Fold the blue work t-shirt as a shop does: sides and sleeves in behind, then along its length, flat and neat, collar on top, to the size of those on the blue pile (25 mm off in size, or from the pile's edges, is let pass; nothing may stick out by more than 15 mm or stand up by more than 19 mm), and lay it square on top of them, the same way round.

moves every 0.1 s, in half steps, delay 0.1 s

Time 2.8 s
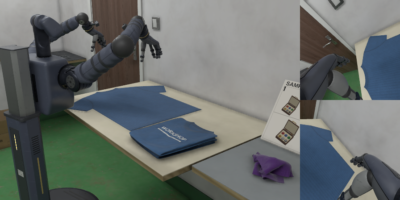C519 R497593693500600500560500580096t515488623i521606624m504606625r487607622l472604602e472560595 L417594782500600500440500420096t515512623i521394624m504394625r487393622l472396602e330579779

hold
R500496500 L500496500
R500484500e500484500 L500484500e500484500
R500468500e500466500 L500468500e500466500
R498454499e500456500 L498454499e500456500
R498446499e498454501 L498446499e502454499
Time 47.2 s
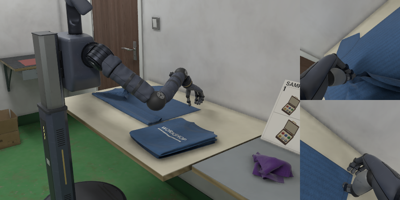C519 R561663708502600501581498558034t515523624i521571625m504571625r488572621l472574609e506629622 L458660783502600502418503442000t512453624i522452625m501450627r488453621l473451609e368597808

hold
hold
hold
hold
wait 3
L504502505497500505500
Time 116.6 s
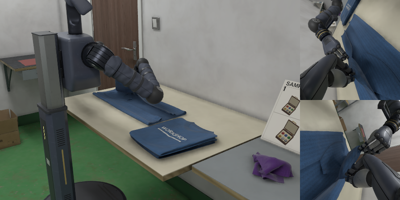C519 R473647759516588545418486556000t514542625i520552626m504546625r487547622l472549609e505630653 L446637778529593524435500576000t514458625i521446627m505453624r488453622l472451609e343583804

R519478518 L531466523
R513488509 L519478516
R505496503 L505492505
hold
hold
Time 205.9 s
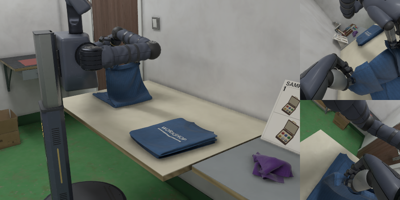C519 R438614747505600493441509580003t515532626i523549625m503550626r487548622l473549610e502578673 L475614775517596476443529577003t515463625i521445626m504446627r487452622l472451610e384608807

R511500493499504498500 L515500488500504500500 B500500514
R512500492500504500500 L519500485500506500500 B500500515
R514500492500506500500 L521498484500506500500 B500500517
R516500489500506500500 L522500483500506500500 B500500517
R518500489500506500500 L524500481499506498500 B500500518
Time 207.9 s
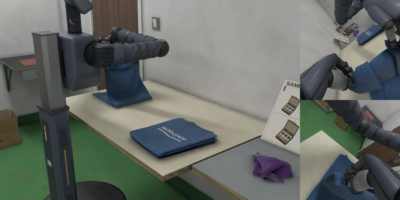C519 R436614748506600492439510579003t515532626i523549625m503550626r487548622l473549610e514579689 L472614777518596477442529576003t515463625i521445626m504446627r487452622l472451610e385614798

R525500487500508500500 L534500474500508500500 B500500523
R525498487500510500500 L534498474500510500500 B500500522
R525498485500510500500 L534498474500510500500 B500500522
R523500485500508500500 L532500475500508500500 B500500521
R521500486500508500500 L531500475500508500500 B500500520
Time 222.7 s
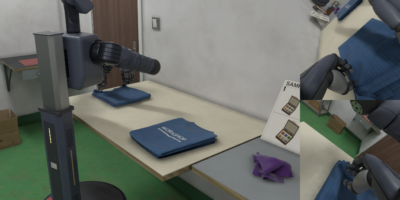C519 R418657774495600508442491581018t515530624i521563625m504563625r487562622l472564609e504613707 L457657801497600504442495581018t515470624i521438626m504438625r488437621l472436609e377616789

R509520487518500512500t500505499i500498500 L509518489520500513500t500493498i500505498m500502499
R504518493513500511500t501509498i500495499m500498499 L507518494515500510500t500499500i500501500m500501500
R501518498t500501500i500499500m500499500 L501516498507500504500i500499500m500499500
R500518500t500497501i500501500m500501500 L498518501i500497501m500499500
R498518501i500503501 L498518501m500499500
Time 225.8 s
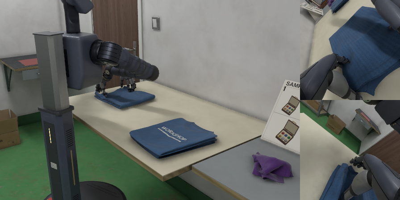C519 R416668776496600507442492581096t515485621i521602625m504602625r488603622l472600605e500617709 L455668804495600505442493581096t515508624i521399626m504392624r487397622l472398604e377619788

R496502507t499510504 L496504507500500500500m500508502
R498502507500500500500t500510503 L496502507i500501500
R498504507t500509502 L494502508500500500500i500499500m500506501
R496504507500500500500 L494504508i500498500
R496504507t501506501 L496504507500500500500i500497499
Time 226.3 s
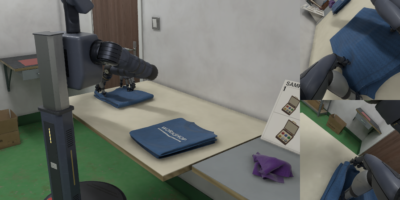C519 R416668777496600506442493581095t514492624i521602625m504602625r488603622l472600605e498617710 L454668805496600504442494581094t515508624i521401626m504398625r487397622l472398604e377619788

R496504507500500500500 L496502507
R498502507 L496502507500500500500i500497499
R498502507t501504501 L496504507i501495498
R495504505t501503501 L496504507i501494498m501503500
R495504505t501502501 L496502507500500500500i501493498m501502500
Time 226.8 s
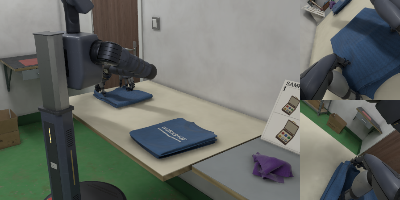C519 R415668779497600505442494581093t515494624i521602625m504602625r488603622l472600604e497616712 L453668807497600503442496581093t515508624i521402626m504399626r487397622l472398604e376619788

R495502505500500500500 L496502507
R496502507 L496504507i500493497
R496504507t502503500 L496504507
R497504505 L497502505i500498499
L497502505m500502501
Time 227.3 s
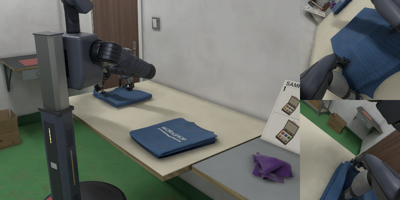C519 R413668780497600504442495581095t515492624i521602625m504602625r488603622l472600604e495616713 L452668808498600503442496582096t515508624i521397625m504398625r487397622l472398604e376618788

R499504502 Li500497499
Rt501502500 L499504502m499501501
Rt501503500
Rt501504501 Li500498499
Rt501503500 Li500499499
Li500499499m500502500
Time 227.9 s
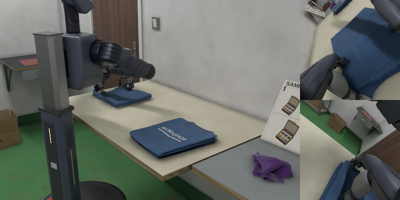C519 R413668781497600505442495581095t516492623i521602625m504602625r488603622l472601604e495616713 L452668808498600503442496582096t515508624i521397625m504398626r487397622l472398604e376618788

hold
Rt500504501 Li500497498m500501500
Li500496498
Li500495497
Rt501503501 Li501494497
Li501493497
Li501493496
Rt501502500 Li500493496
Li500493496m500501500
Li500494497
Li500495497
Li501495497
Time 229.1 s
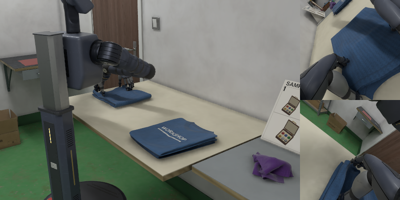C519 R413668781497600505442495581094t516494623i521602625m504602625r488603622l472601604e495616713 L452668809498600503442496582096t515508624i521394624m504398625r487397622l472398604e376618788

Li501495497
Li501496497
Li500496497
hold
Li500496497
Li500497498m499500501
Li500497498
Li500497498
Li500502500
Li500503501
Li500503501
Li500501500
hold
R500500500 L501502502m500501500
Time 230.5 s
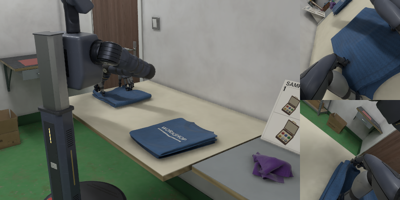C519 R413668781497600505442495581094t516494623i521602625m504602625r488603622l472601604e495616713 L452668809498600503442496582095t515508624i521400626m504398626r487397622l472398604e376618788

R500492500 L501494502i501497499
R501482502 L500484500m500500499
R501474502 L500474500500500500500i501495498
R499470498t500499501 L502468499i500496499m500499500
R506462490t499497501 L508462492
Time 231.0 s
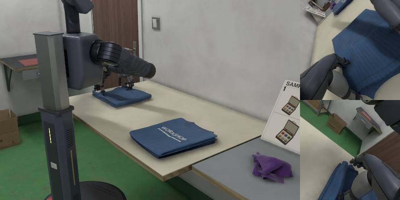C519 R413664781497600505442494581092t517495623i521602625m504602625r488603622l472601604e496614714 L452664809498600503442496582094t515508624i521401626m504398625r487397622l472398604e376617789

R514456482 L513458480i500497499
R523458471t499498500 L521460469
R527466463 L527466463
R529482461501500502500 L531482461501500502500
R531496461 L530496459503500503500
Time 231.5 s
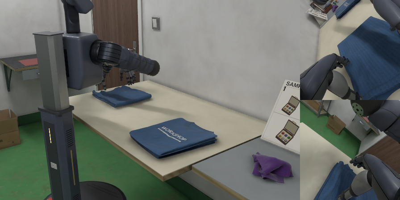C519 R418654774497600505442494581096t515491624i521602625m504602625r488603622l472601604e504610709 L457654802497600503442496581096t515508624i521398625m504397625r487397622l472398604e378616789

R530500459503500503500e538500458 L530500457
R532500456 L532500456502500501500
R533500454502500501500 L533500454505500503500
R534502451503500503500 L534500451
R538500448503500503500 L536500451502498501500
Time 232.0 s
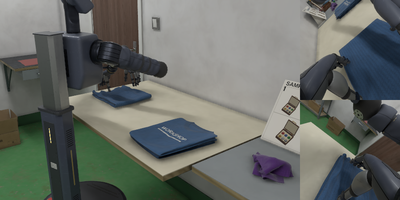C519 R427653762494599508442490581096t515491624i521602625m504602625r488603622l472601604e515611695 L466654790495600507442491581096t515508624i521397625m504397625r487397622l472398604e384617786

R539500446503500503500 L538500448503498503500
R541500445 L539500444505500503500
R542502443502500501500 L542500443
R543502438503500503500 L544500440502500501500e539494483
R545500436503500503500 L545500438503500503500
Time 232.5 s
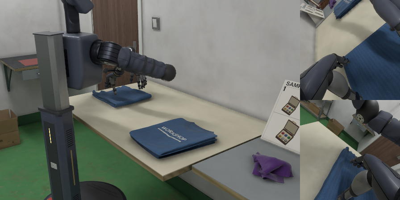C519 R439654747492599512443486581096t515491624i521602625m504602625r488603622l472601604e525610674 L477654775492599510442488581096t515508624i521397625m504397625r487397622l472398604e394617782

R548500433503500503500e529470401 L547500435505500503500
R549500431e524462398 L548500433504500501500
R551500430502500501500e517456389 L551498428502500501500e550484472
R548502433503500503500 L548498433502500501500e549468481
R530500459 L530498459502500501500e528474490
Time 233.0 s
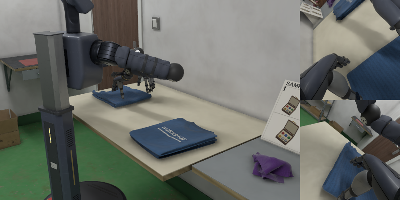C519 R452654728489598515443481580096t515491624i521602625m504602625r488603622l472601604e530599644 L490654756490599513443483580096t515508624i521397625m504397625r487397622l472398604e408613774

R509500487500500500500 L509500487e508490498
hold
hold
hold
hold
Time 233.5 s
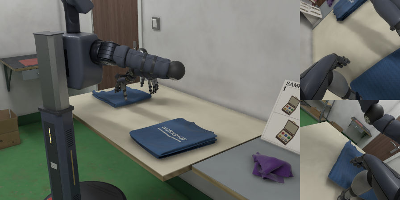C519 R454654725489598515443481580096t515491624i521602625m504602625r488603622l472601604e530598642 L493654753489598514442482580096t515508624i521397625m504397625r487397622l472398604e409611774

L501500498
L499500498
hold
hold
hold
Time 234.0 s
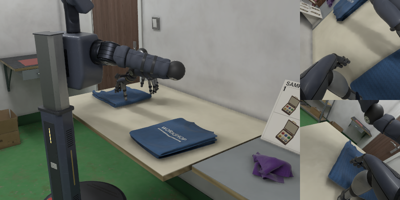C519 R455654724489598515443481580096t515491624i521602625m504602625r488603622l472601604e530598642 L493654752489598514443482580096t515508624i521397625m504397625r487397622l472398604e409611774

R499502498t500505500i500496500m500496500r500497500l500496502 L500502500t500494501i500505500m500504500r500504500l500502501
R500504500t500512500i500488500m500488500r500489500l500490505 L499504502499500498500t500486501i500513500m500512500r500512500l501508504e496494507
R500506500t500512500m500488500r500489500l500490504 L497504503i500512500r500512500e493490512
R500506500499500498500t500511500i500490500m500488500r500489500l500490503 L496504501t500489500i500511500m500512500r500512500l501508503e494492510
R500506500t499512500i500489500m500488500r500489500l500488501 L498506501t499491499i500512500m500512500r500512500l500510503e496492507
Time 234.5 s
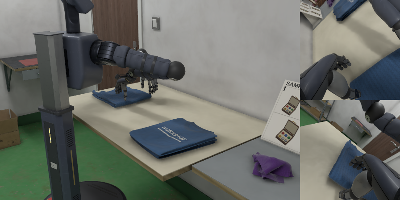C519 R455655724489598515443481580071t516504624i521590625m504590625r488591622l472590609e530599642 L492655753490599514442483580070t516495625i521411625m504409625r487410622l473406607e408610776

R500508500t499513500i500488500m500488500r500489500l500487500 L499506502498500499500t499489500i500512500m500512500r500512500l500510502e496494507
R500510500498500501500t500512500i500489500m500488500r500488500l500489500 L499508502t500489500i500512500m500512500r500512500l500515501e495496505
R498510501t500510500i500490500m500495500r500489500l500496500 L499510502t500490500i500505500m500510500r500505500l500512500e495496505
R500510500499500498500t500502500i500495500m500495500r500495500l500498500 L498510501t500498500i500505500m500505500r500505500l500504500
R500510500t500502500i500496500m500496500r500496500 L498510501499500498500t500498500i500503500m500504500r500504500l500503500
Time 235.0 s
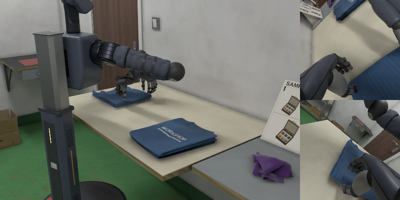C519 R455657724490598514443482580041t515519625i521574626m504576625r488575622l472576609e530600643 L492657753491599513442484580041t515481625i521425626m504426625r487423622l473424609e407609777

R500510500m500498500 L498510501t500501500i500502500m500501500
R500512500t501508498i500494499m500498499 L497512503t501493498i500504499m500503499
R498512501498498499500t500502500i500498500m500499500 L499512502t500497500i500502500m500501500
R498512501i500501500 L498512501498500499500t500493499i500504499m500502499
R500514500 L498514501t500501500i500499500m500499500
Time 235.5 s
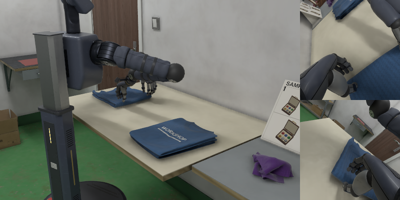C519 R455661724490599513442484580034t515522624i521571625m504572625r488573622l472575609e529602644 L492661753492599512442486580033t515477624i521430625m504428625r487427622l473425609e406611777

R500516500i500502500 L499516502t500501500i500498500
R498518501 L499518502
R499520502 L498520501
R499518502 L500518500
R499516502 L500516500
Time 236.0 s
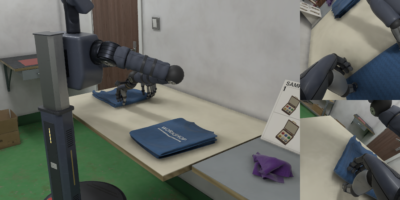C519 R454666725490599513442484580036t515521625i521573625m504572625r488573622l472575609e529604644 L491666754492599511442486580036t515478624i521428625m504428625r487427622l473425609e406613776

R500514500 L500514500
R499514498 L500514500
R500512500 L500512500
R500510500 L498510501
R500506500 L498506501
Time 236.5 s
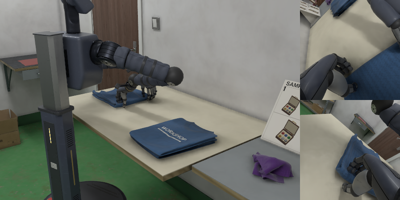C519 R454669725490599513442483580036t515521625i521573625m504572625r488573622l472575609e528606644 L491669754492599511442486580036t515478624i521428625m504428625r487427622l473425609e406615775

Ri500499500 Lt500501500
hold
hold
Lt500501501
hold
L499502502
L499502504
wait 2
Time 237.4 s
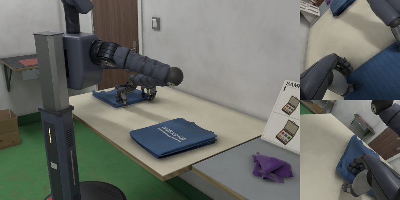C519 R454669725490599513442483580036t515521625i521572625m504572625r488573622l472575609e528606644 L491669754492599512442486580036t515479625i521428625m504428625r487427622l473425609e406615775

hold
Lt500502500
hold
Rm501501500
hold
Rt501501499
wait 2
Rm499500501
Rt499499501 Lt499501500
hold
R500502500500500500500t499502501i500495500m500496500r500495500l500495500 Lt499496500i500503500m500503500r500505500l500503500
R499506502505502503500t500504500m500494500r500494500 L500502500502502501500t500495500i500504500m500504500l500504500
R499508504508502506500t500505500i500495500l500495500 L499502502505502503500t500495500i500504500m500504500r500505500
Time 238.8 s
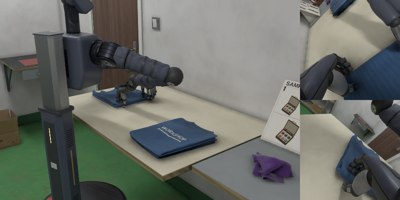C519 R454669725489598516443481580031t515523625i521569626m504569625r488570622l472572609e528607643 L491669755491599512443485580032t515476625i521430625m504430625r487431622l473428609e406615775

R499506502508500506500t500505500i500494500m500495500r500494500l500495500 L499500502505500503500t500495500i500504500m500504500r500505500l500505500
R499506504508500506500t500504500i500494500m500494500r500494500l500495500 L499502502503500503500t500495500i500504500m500504500r500505500l500505500
R499504504508500506500t500504500i500494500m500494500r500494500l500495500 L497502505505500505500t500495500i500504500m500504500r500505500l500505500
R499504502508500506500t500504500i500494500m500494500r500494500l500495500 L497502505508500506500t500495499i500504500m500504500r500506500l500506500
R499506502510500508500t500504500i500493500m500494500r500494500l500495500 L497502505508500506500t500495499i500504500m500504500r500505500l500506500
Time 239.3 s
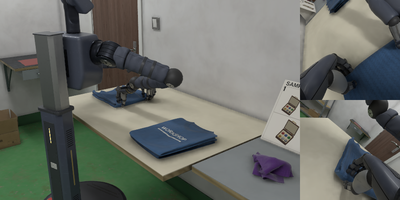C519 R453669726484596523444472578018t515529624i521562626m504562626r488561622l472565609e527607640 L490669756487598518443478579021t515471625i521435625m504436625r487438622l472435610e407613775

R499506502513500509500t500504500i500493499m500494499r500494500l501495500 L497504505510500506500t500495500i500505500m500504500r500506500l500506500
R499506502513500511500t500504500i500492499m500493499r500494499l501495500 L497504505512500507500i500505500m500504500r500506500l500506500
R499506504515500510500t500505500i500492499m500493499r500494499l500495500 L497504505513500509500t500496500i500505500m500505500r500506500l500506500
R501506502512500507500t500506500r500494500l500495500 L499506504508500508500t500494500i500505500m500505500r500506499l500506500
R502506501505502505500t500501500i500493499m500494499r500495500l500495500 L499504504505500505500t500493499i500506500m500505500r500506499l500506500
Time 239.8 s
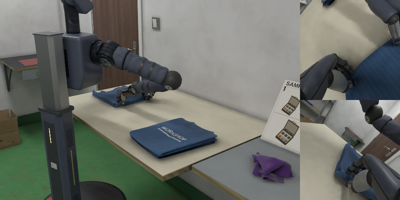C519 R452668727476591535447458573008t514532625i521555626m504555626r488553622l472557609e525609635 L490669756481594527445467577012t515468625i521441626m504441625r487446622l472444610e411610773

R501506502i500492498m500493499r500495500l500495500 Lt500492499i500506500m500505500r500506500l500506500
R501506502501500502500r500495499l500495500 Lt500497499i500507500m500506500r500505500l501505499
Ri500495498m501493499l500495500 L499506502i500508499m500506500
R502508501t501511497i499495498m501497498 Li500509498m500507499
Rt502519495i499492497m501496497 Li500508498m500507499
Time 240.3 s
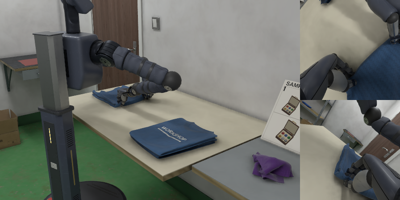C519 R452668727474590536448456573005t515531625i522551626m504551626r487548622l472549609e525609635 L489670757480594529446465576008t516470626i522447626m503447627r487452622l473451609e411610773

Rt502524492i498489495m500495496 Lt500488497i499506498m501503498
L499506502t500480495i498509497m501504498
Ri498488495 Lt501473491i498513495m501505496
Rm501494497 L499504502t501473491
Lm501507496
hold
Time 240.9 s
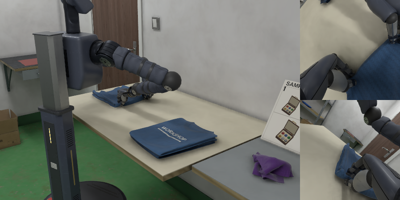C519 R452669727474590536448456573003t514534624i520552626m504552626r487548622l472549609e525609635 L489670757480594529446465576005t516469626i522449626m504448626r487452622l473451609e411610773

Rt503521493
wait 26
R499500502495500495500 L499500502495500497500
R499496502490500492500 L499492504490500494500e487494514
R499490504488502493500 L497488505488498493500e484490519
R497486505487500491500 L497484505488498493500e484490519
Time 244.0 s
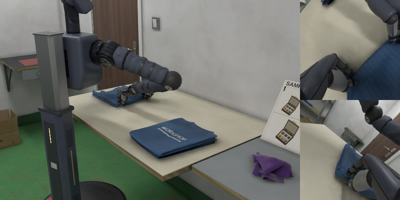C519 R453668728478592531446461575002t514534625i520552626m504552626r487548622l472549609e526608637 L489668757483595525445470578004t516468626i522449626m505449626r487452622l473451609e409609776

R497482503487498489500 L497480503490500492500
R497478503487498489500 L497476505490498492500
R495474505485498490500 L497472505487498491500
R495470505485498490500 L497468505487498491500
R495466505484498488500 L495466505490498492500
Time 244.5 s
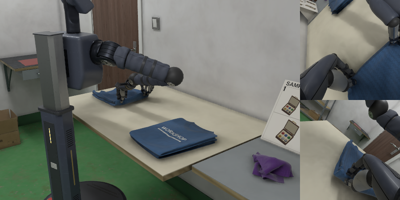C519 R452662728487597519442477578002t514535625i520552626m504552626r487548622l472549609e529605647 L489662758490598514442483579004t516468625i522449626m505449626r487452622l473451609e404609780

R496462507484498488500 L495464505490498492500
R494460508485498490500 L495460505490498492500
R493460506485498490500 L496462507490498492500
R497476503 L497476505493498496500
R498492501497500497500
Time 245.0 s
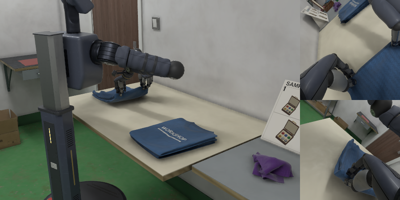C519 R451652730497600505439494579002t514535625i520552626m504551625r487548622l472549609e531600658 L488652759497600504439495579004t516468625i522449626m505449626r487452622l473451609e399608783

hold
hold
hold
hold
hold
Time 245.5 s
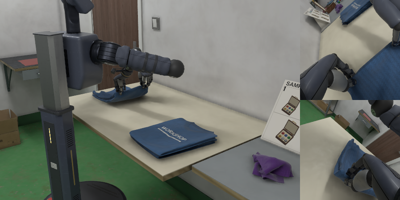C519 R451652729498600504439495579002t514535625i520552626m504551625r487548622l472549609e531600659 L488652759496600504439495579004t516468625i522449626m505449626r487452622l473451609e399608783

R500500500
hold
R498500501
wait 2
R500500500
hold
L500498500
R500494500 L500494500
